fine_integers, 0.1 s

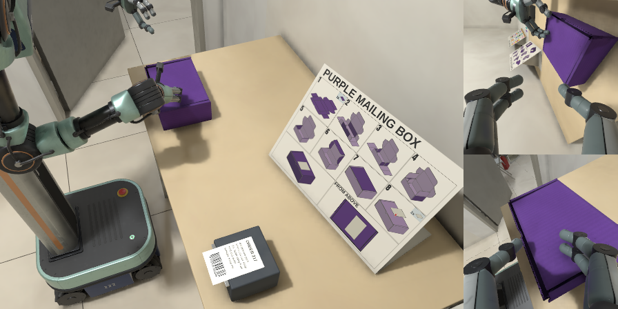R 385 -60 903, 25 76 -59, 90 -42 -15, 55, tips 0 -36 145, 12 36 146, -12 36 146. L 414 180 995, 39 -87 -31, -4 33 -94, 53, tips 0 35 146, 12 -34 146, -12 -34 147. Base. Camera 284 -950 1623, 22 61 -76, 94 -35 -1
38475,-5983,90304,-20465,-11976,-8987,5527,0,-3632,14508,1152,3573,14633,-1152,3638,14633,41397,18005,99505,-3747,22977,-16260,5253,0,3541,14567,1152,-3401,14635,-1151,-3444,14655,0,0,0

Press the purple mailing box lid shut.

38063,-6360,90922,-20522,-11833,-8683,5220,0,-3614,14510,1152,3665,14621,-1152,3035,14628,41407,17996,99500,-3746,22988,-16246,5206,0,3538,14572,1152,-3377,14638,-1152,-3448,14623,14,4,1
